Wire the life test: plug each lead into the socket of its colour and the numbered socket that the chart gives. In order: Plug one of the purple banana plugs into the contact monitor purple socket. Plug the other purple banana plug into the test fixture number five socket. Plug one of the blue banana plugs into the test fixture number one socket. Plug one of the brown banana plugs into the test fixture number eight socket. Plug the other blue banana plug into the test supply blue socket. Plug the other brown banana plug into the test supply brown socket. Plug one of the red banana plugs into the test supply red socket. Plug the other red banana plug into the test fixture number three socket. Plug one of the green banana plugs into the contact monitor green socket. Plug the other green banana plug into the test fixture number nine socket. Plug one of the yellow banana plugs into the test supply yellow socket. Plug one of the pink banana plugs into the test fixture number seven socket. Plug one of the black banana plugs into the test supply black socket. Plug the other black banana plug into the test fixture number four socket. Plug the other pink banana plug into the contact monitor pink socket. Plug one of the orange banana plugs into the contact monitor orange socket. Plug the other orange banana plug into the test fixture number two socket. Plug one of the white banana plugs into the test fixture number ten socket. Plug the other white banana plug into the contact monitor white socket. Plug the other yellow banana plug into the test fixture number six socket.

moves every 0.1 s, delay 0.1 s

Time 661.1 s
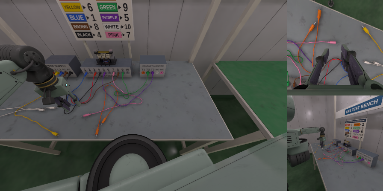C552 R415601312500600500409500459036e414551222 E482552

R506518503500446500500e502493501
R506518503500445500500e498504501
R507519503501445500500
R506518502501447500500
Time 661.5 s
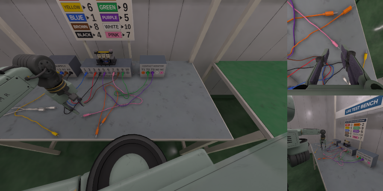C552 R418610313500600500474500403036e414549223 E482552

R505516501500452500500e497506502
R504512501500465500500e495512502
R503508501500478500500e498505501
R501503501500489500500
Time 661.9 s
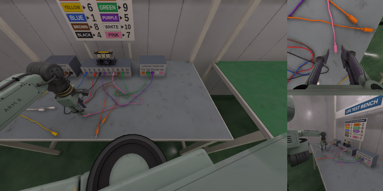C552 R419616313500600500524500403036e413551223 E482552

hold
hold
hold
hold
R501505500500500500491
